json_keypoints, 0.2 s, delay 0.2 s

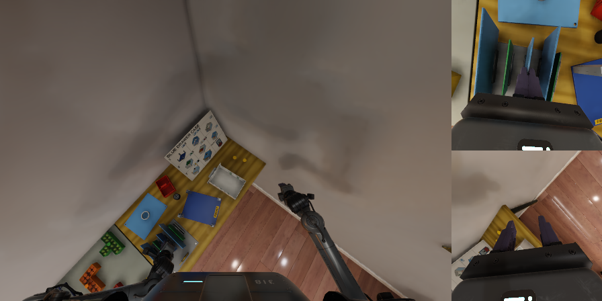R 316 -311 999, 36 -9 -93, -91 -26 -33, 48. L 40 333 883, 26 33 -91, 79 -62 0, 4. Base. Head 0 69. Camera 216 0 1846, 36 0 -93, 0 -100 0
{"right": {"points": [272.3, -300.5, 1109.9, 346.6, -302.2, 1009.8, 285.1, -319.8, 987.4]}, "left": {"points": [8.9, 293.2, 992.0, 49.6, 325.9, 883.4, 31.0, 340.4, 883.3]}, "base": [0.0, 0.0, 0.000], "head": [0.000, 1.198]}

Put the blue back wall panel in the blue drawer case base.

{"right": {"points": [272.2, -300.5, 1109.9, 346.6, -302.2, 1009.8, 285.1, -319.9, 987.4]}, "left": {"points": [8.5, 293.1, 1000.0, 48.0, 326.8, 891.3, 32.0, 339.3, 891.3]}, "base": [-0.2, 0.1, 0.000]}
